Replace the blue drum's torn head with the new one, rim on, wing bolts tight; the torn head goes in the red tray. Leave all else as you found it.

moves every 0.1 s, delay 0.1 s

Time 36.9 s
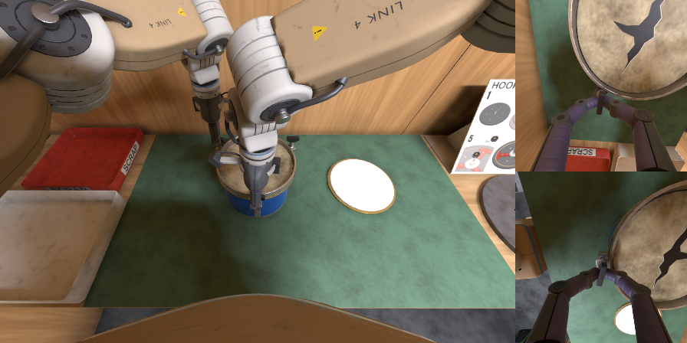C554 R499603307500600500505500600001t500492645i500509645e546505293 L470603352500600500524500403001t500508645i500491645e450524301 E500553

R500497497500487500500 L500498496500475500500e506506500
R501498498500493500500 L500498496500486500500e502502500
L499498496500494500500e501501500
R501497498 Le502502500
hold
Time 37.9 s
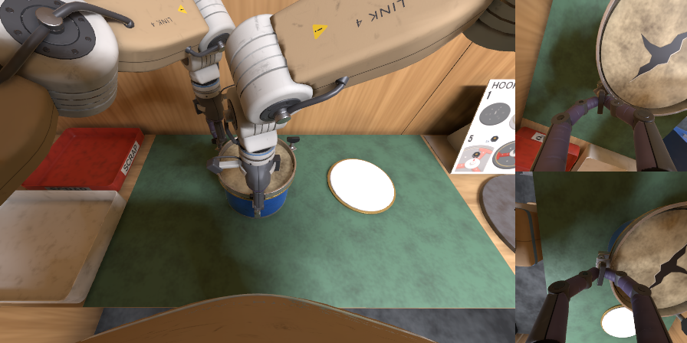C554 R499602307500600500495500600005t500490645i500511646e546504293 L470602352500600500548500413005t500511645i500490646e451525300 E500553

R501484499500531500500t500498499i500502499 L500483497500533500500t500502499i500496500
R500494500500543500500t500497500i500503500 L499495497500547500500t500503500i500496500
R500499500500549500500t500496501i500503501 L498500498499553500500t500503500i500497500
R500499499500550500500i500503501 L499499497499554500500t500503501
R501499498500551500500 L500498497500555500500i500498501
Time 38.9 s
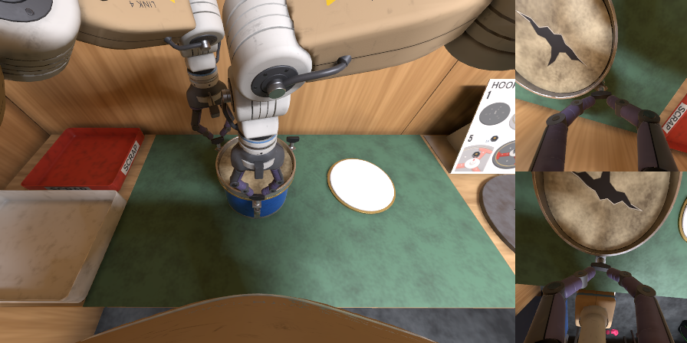C554 R499597307500600499600500498017t500483646i500516647e549509297 L470596352500600500405500470017t500517646i500483647e447515299 E500553

R501499498500551500500e499501500 L500499498500556500500
R500499499500550500500 L500499498500554500500e503503500
R500498499500550500500e498499499 L500498497500555500500e503505501
R500499499500550500500e499499499 L500499498500554500500e503505501
R501498498500551500500e499499499 L500499498500555500500e503503501
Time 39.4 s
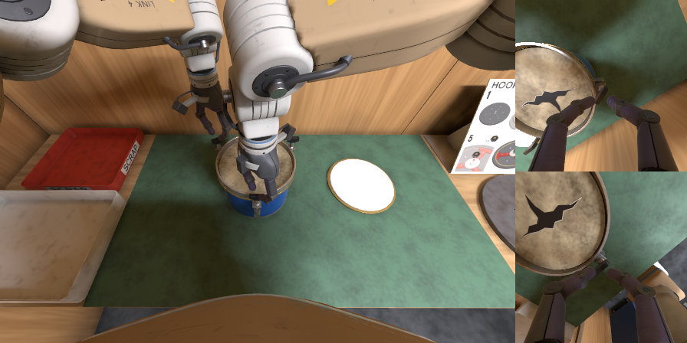C554 R499597308499600500557500418017t500483646i500516647e549509297 L470596352501600500425501566017t500517646i500483647e447514299 E500553

R501500498500548500500e499502501 L500499497500554500500e503502500
R501509499500536500500 L500498498501554501500e503502500
R500517498500523500500 L500499498501554500500e503505501
R500513499500511500500 L500499498500555500500
L499499498500556500500e503502500
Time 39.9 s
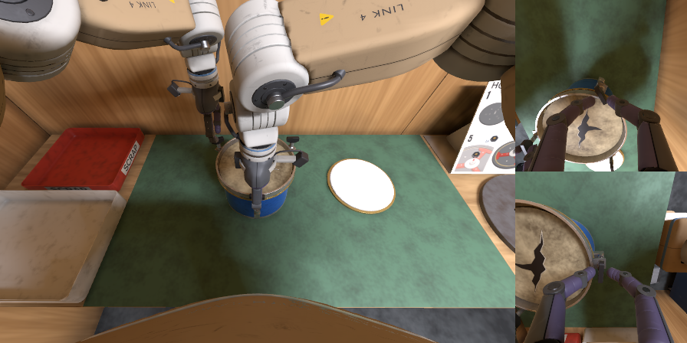C554 R499602307500600500494500400017t500483646i500516647e549512298 L470597352501600500516500599017t500517646i500483647e447515299 E500553

L499498497500554500500e503505501
R501498498500500500500 L500499497500554500500
L500499498500554500500e503502500
L500499498500554500500e504506501
L500499498500555500500e503505501
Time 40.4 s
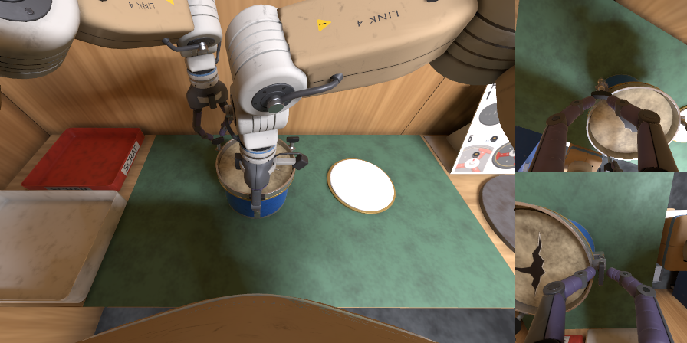C554 R499602307500600500493500400017t500483646i500516647e549513298 L470597352500600499593500538017t500517646i500483647e447514299 E500553

L500499498501554500500e502504501
L500498498501554500500
L500498498500555500500
L500498498500554500500
L500500498500552500500
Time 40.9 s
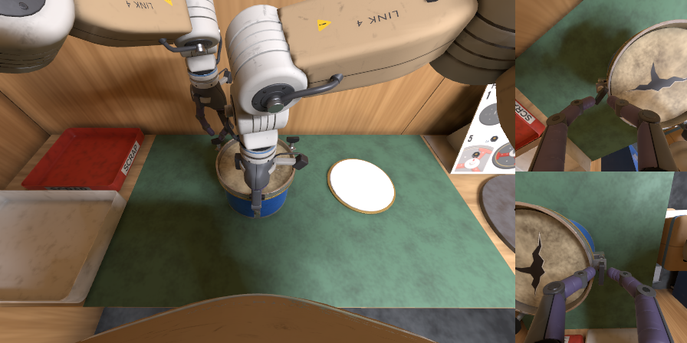C554 R499602307500600500493500400017t500483646i500516647e549513298 L470597352500600500581500441017t500517646i500483647e447513298 E500553

L499508498500539500500
L500515498500525500500
L500512498500512500500
L500505498500504500500
hold
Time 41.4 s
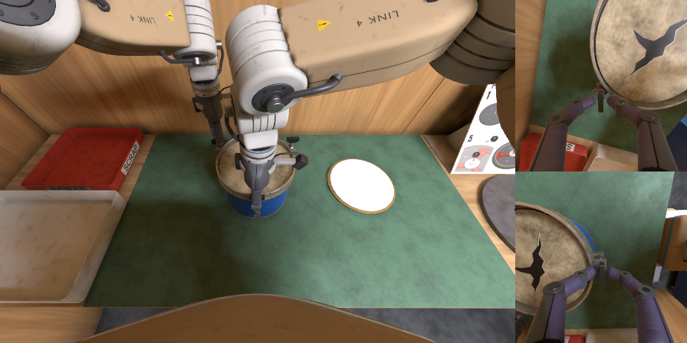C554 R499602307500600500493500400017t500483646i500516647e549513298 L470602352500600500541500409017t500517646i500483647e447513298 E500553

hold
L500498498500500500500
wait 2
R499500498500499500500t500506500i500495500 L500500499501498500500t500496501i500506500
R499502498500496500500 L500501499501496500500
R499501499500491500500t500506500i500495500 L500501498500492500500t500495500i500506500
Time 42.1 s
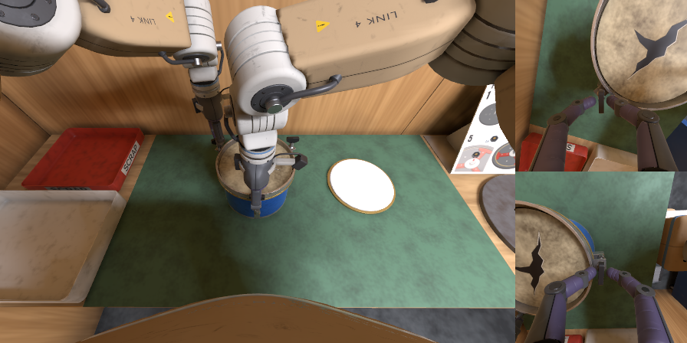C554 R498602307500600500495500400011t500486646i500514647e549513298 L470602352500600500542500409013t500515646i500486647e447514299 E500553

R500499499500487500500i500495500 L500499498500485500500t500494500i500506500
R501498498500481500500t500500499i500495500 L500498498500469500500t500494500i500506500
R501499498501475500500t500509496i500488495 L500498498500453500500t500492496i500512494
R500499498501472500500t500526486i500468479 L500499498500445500500t500477486i500534477
R500498498500472500500t500538474i500454460 L500499498500445500500t500464473i500549456e506519504
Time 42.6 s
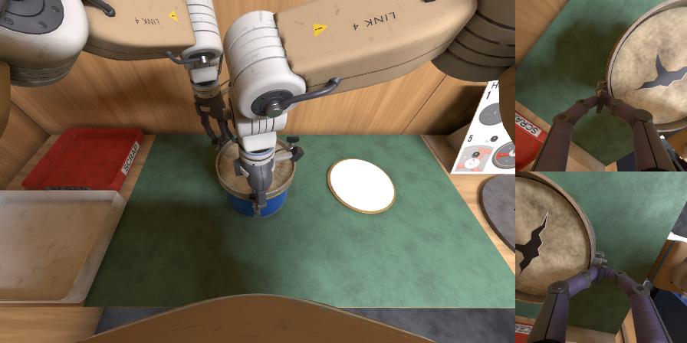C554 R498603307500600500528500404004t500489646i500509647e548512298 L470602352500600500584500445004t500511647i500490647e447516300 E500553

R500498498500472500500t500540469i500451453 L500498497500444500500t500462470i500551451
R501498497500473500500i500451453 L500498496500444500500t500462471
R501498497500472500500t500539470 L500497496500443500500e507510500
R501498497500472500500 L501497496500445501500t500463472e506504500
R500497497500472500500t500538471 L501498497501444501500e504501499
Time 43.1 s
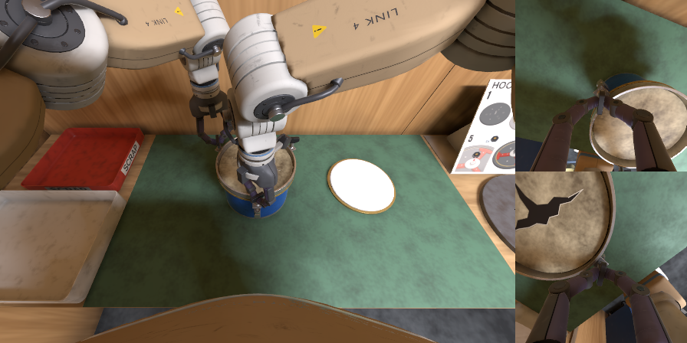C554 R498603307500600500572500431000t500492645i500508646e547509296 L470603352500600499590500544001t500508645i500491646e449523301 E500553

R500498497500472501500 L501497497501443500500e502502500
R500498497500472501500 L500497496500443499500e501503500
R501497497500472500500 L500498496500445500500e502502500
R500498497500472500500 L500498496500444500500e502502500
R500498497500473500500 L500497497501444500500e502502500
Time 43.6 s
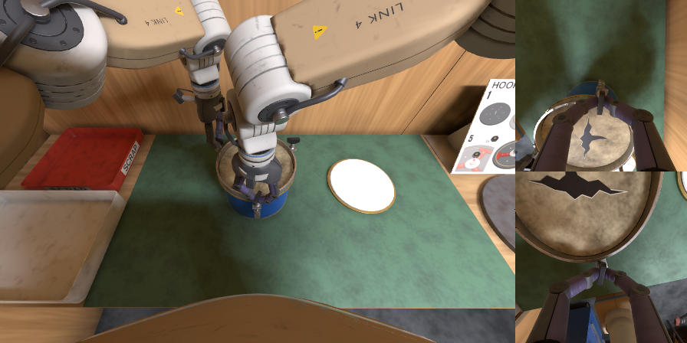C554 R498603306500600500597500477000t500491645i500508646e546506294 L471603352500600500507500600001t500508645i500491646e449523301 E500553

R500497498500472500500e499500500 L500498497500443500500e503502500
R500498498500472500500 L500498496500444500500e502502500
R500498497500472501500 L501497496500443500500e503501499
R501497497500473500500e501501501 L501497496500444500500e503502500
R501498497500473500500 L501497496501445500500e503504500
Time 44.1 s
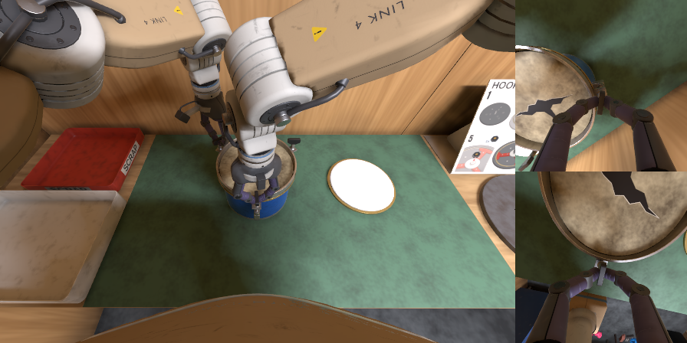C554 R498603306500600500596500528001t500491645i500509646e545504293 L471602351500600500417500555001t500509645i500491646e448523301 E500553

R500498498500472500500e501503502 L500498497500444500500e502503500
R500498498500471500500 L499499496500443500500e502500499
R501498497500472500500 L500498496500443500500e502502500
R501498497500473500500e501501501 L501497496500444500500e504503500
R501498497500472500500e502505504 L500498496500443500500e504503499
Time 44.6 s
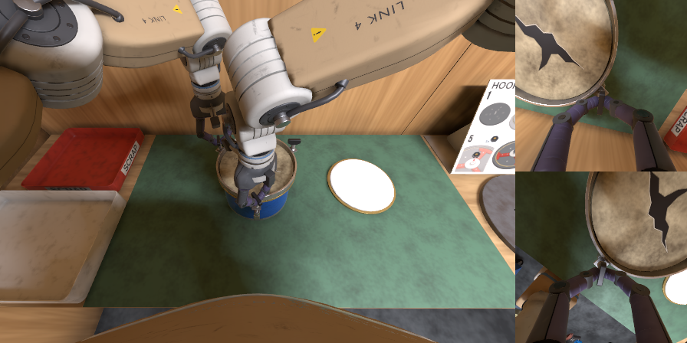C554 R498603306501600500569499572001t500491645i500509646e545504292 L471602351500600500410500456001t500509645i500491646e448522301 E500553

R500498498499472500500 L500498497500444500500e503503500
R500498497499472500500e501502501 L500498497500443500500e503502500
R501498497500472500500e502503502 L500497496500444500500e504503499
R501498497500472500500 L500497496500444500500e505504499
R501498497500473500500 L500498496500444500500e507509500
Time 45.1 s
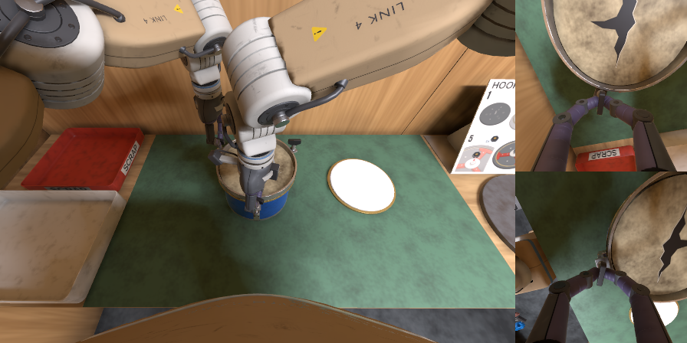C554 R498603305501600500524500597001t500491645i500509646e546505293 L471602351500600500492500400001t500509645i500491646e448522301 E500553

R500498497500473500500e500500500 L500498496501445500500e508508499
R500498497499480500500 L500498496500459500500e508508499
R500498497499487500500 L500497497500474500500e512510499
R501498497500493500500 L500498496500486500500
R501498497500497500500 L500498495500494500500
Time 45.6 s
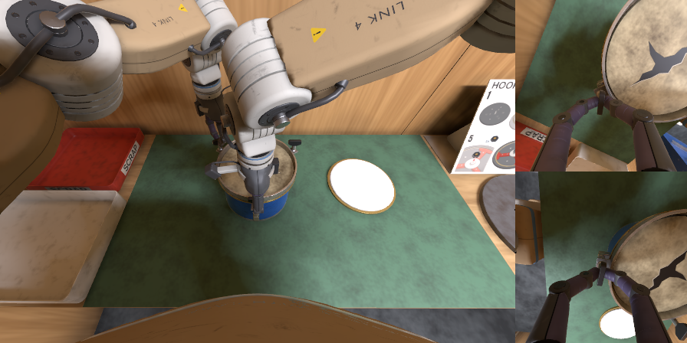C554 R498603305500600500487500599001t500492645i500509646e545505293 L471602351500600500562500422001t500509645i500491646e451526300 E500553

hold
hold
R501497498t500531480i500458468 L499497496500504500500t500471481i500543467
R501496498t500511495i500483492 L499494497500509500500t500489495i500518492
R501492498500506500500t500499500i500501500 L499486497501514500500t500501500i500499500e496487498
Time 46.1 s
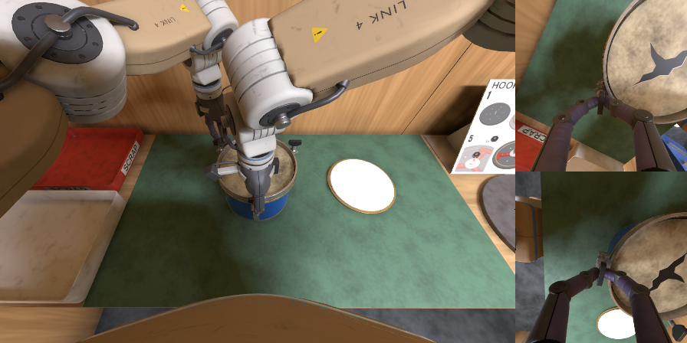C554 R498603305501600500485500599001t500491645i500509646e545504292 L472602351500600499561500421001t500509645i500491646e452527300 E500553

R501488498500511500500t500497500i500502500 L499478497501520500500t500503500i500497500e494480498
R500485498500515500500t500495500i500504500 L497483496500533500500t500504499i500495499e495481497
R500485499500517500500t500494500i500505500 L499494496499546500500t500505500i500493500e496491499
R500486500500517500500 L499499497500553500500
R501488500500519500500 L500499498500554500500t500502501
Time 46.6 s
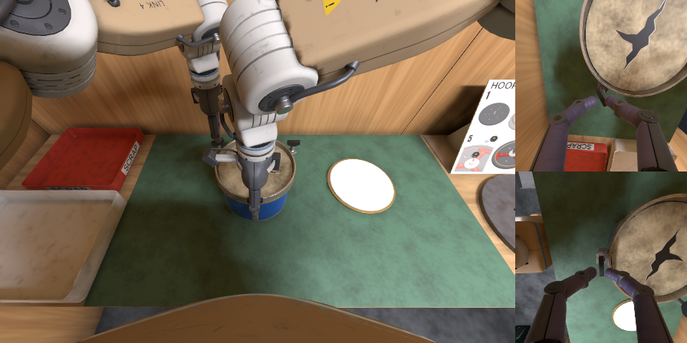C554 R498597305500600500509500600014t500484646i500515646e547502292 L471596351500600500505500400013t500515645i500485646e449519300 E500553

R501492499500531500500 L499499498500553500500i500499500
R501496498500544500500 L500499497500555500500t500501500
R500499498500549500500 L500499497500555500500e500500500
R501499501500547500500 L500498498500554500500
R507499510500537500500 L500499498500554500500e503502500
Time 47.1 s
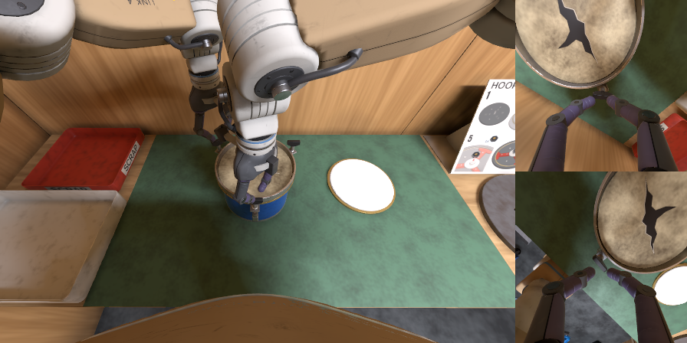C554 R498594305500600500571500571017t500483646i500516647e548504294 L471596351500600500418500443017t500517646i500484646e447514299 E500553

R513500520500524500500 L500499498500554500500e503505501
R518500529500519500500 L500499498500555500500e504505501
R520500534500517500500 L500499498500555500500e504502500
R522500537501517500500 L500499498500554500500e503502500
R524500541501517499500 L500498497500555500500e503502500
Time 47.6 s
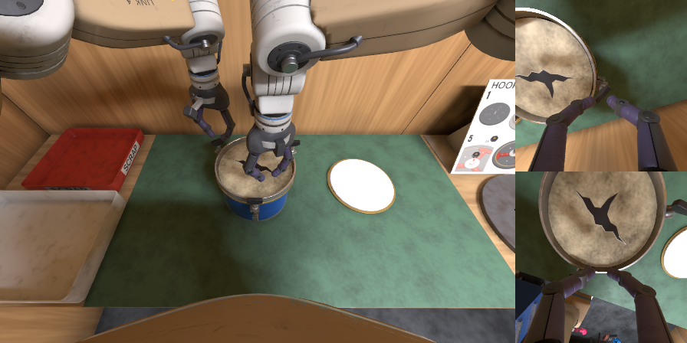C554 R506595319500600499594501534017t500483646i500516647e553507297 L471597351500600500408500539017t500517646i500484646e447514299 E500553

R525500543501517499500 L500498497500554500500e503503500
R525500543501517500500 L499499498500554500500e503505501
R524500540501517500500 L499499498501555500500e504504501
R521500535501517500500 L500499498501554500500e503504501
R517501530501517500500 L500499497500554500500
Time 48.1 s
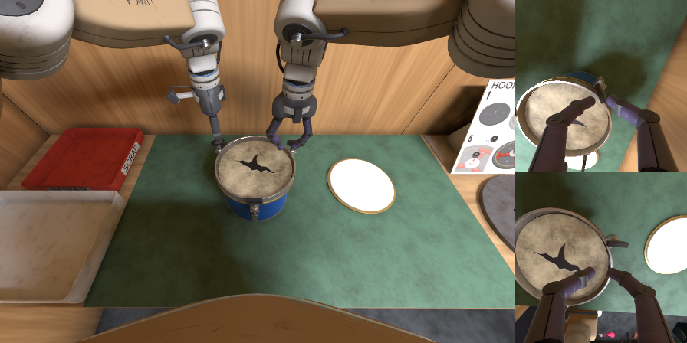C554 R519595342500600499600500502017t500483646i500516647e553512299 L471596351500600500484500599017t500517646i500484646e446514299 E500553

R514500525501519500500 L499499497500555500500e504502500
R508499513501530499500e485514499 L499498498500555500500e504505501
R503498502501543499500e494506499 L500499498500554500500e504505501
R501498498501549499500e498503500 L500499497501554500500e504504501
R501499497501549500500e498503500 L500498497501554500500e503504501
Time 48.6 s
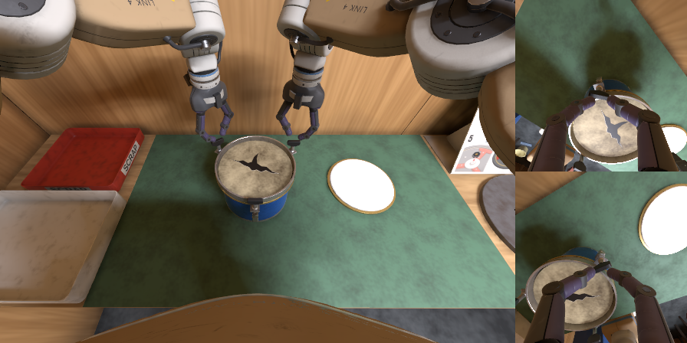C554 R524595351500600499585500447017t500483646i500516647e546519299 L471596351500600499575500566017t500517646i500484646e447514298 E500553

R500499497500550500500e499501500 L499499498500555500500
R501500497500548500500 L499499498500555500500e504502500
R501505497500536500500e500505501 L499499498500554500500e503505501
R500510497500525500500 L500499498500554500500
R501510496500519500500 L500499498500554500500
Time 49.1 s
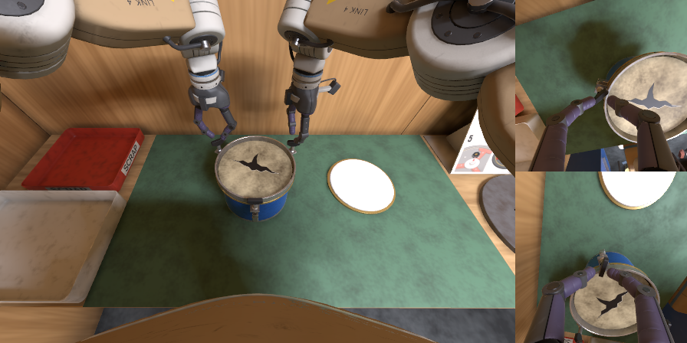C554 R524597352500600499521500402017t500483646i500516647e546519299 L471597351500600500596500471017t500517646i500484646e447514298 E500553

R501509497501516500500 L500499497500551500500
R501508497500510500500 L499507497500539500500
R501506497e500503501 L499514498500524500500
R501504497e501502501 L499512499500511500500
L500505499501505500500
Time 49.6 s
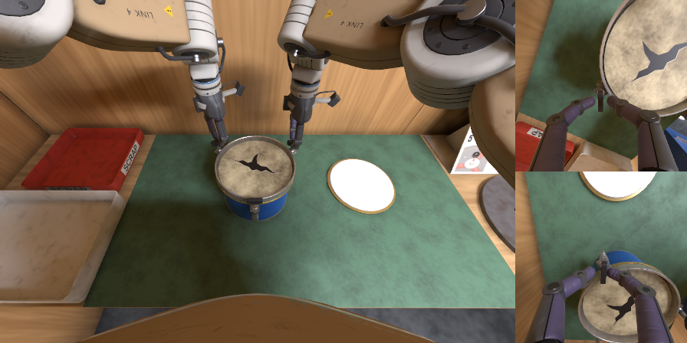C554 R524602352500600499502499400017t500483646i500516647e547522300 L471601351499600499554500416017t500517646i500484646e447512298 E500553

hold
hold
hold
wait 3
R501499495
hold
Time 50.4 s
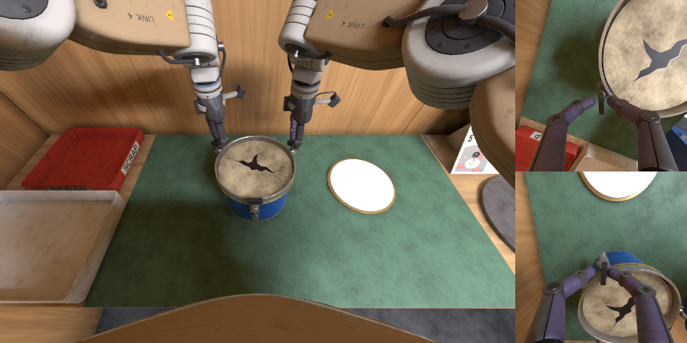C554 R524602352500600499502500400017t500483646i500516647e547522300 L471602351499600500552500414017t500517646i500484646e447512298 E500553

L500499498
hold
hold
R500500496501498500500t500505500i500495500 L498500497500498500500t500496500i500505500
R500501495501496500500 L497501496500496500500
R500500496500492500500t500505500i500495500 L498500497500492500500t500496500i500505500
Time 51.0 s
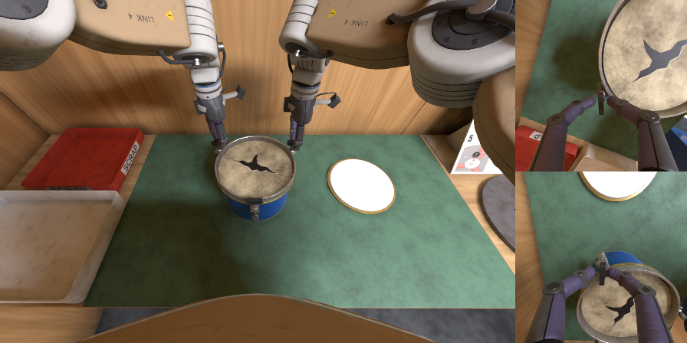C554 R523603351500600500503500400015t500484646i500516647e549522301 L471602351499600500553500415015t500516646i500484646e447512298 E500553

R500499497500487500500t500505500i500495500 L499499498500484500500t500496500i500505500
R501499497500481500500t500505500i500495500 L500499498500468499500t500496500i500505500
R501499497500478500500t500501499i500498499 L500498498500453499500t500498500i500500499e501517506
R501499497500476500500t500516491i500477487 L500498498500445500500t500486493i500523488
R501499497500475500500t500531480i500458468 L499499498500443501500t500471481i500542469
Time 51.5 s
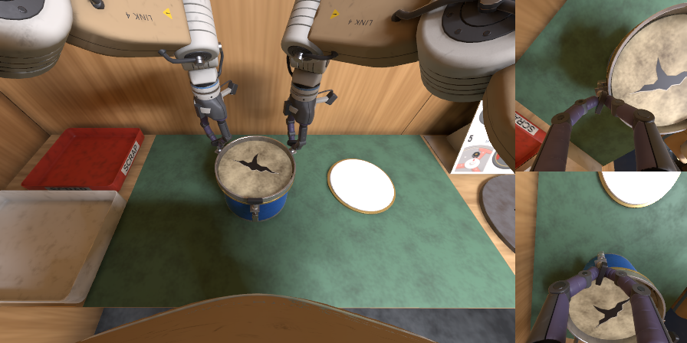C554 R523603351500600500530500405006t500489647i500511647e550520301 L471602350500600500585500447007t500512647i500488647e445515299 E500553

R501498497500475500500t500539470i500450452 L500499497500444501500t500462470i500551452
R501498497500475500500i500450453 L500498497500444500500t500463472i500550454
R501498497500475500500t500538471i500450454e498503500 L499498497500443500500
R501498497500475500500t500537472 L499498497500443500500e505507500
R501498498500475500500e498505501 L500498496500445500500e502501500
